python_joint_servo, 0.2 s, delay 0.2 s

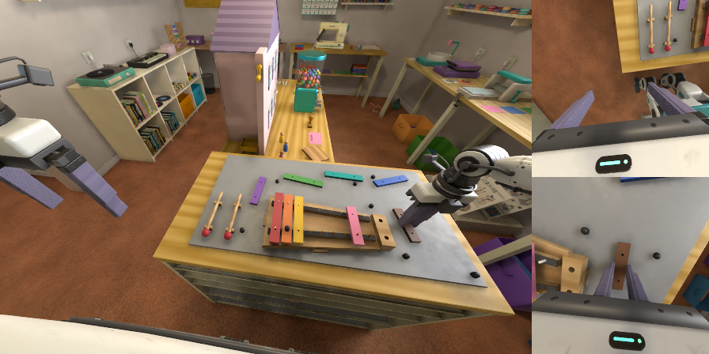R joints 96 58 -118 85 -84 68 18, 489 -399 27, 0 0 -100, 12 -99 0, 27. L joints 128 88 -100 128 109 -111 43, 293 373 259, 0 0 -100, 0 -100 0, 128. Torso joints 365. Base. Head 8 47. Camera 149 11 534, 68 9 -73, 13 -99 0
right.servo_j([1.673, 1.020, -2.058, 1.478, -1.474, 1.178, 0.306])
right.gripper.move(0.027)
left.servo_j([2.233, 1.532, -1.752, 2.230, 1.900, -1.929, 0.756])
left.gripper.move(0.128)
torso.move(0.365)
base.move(0.000, 0.000, 0.000)
head.move(0.133, 0.813)

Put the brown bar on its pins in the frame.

right.servo_j([1.766, 1.045, -2.026, 1.589, -1.475, 1.282, 0.414])
right.gripper.move(0.000)
left.servo_j([2.233, 1.533, -1.752, 2.230, 1.899, -1.929, 0.755])
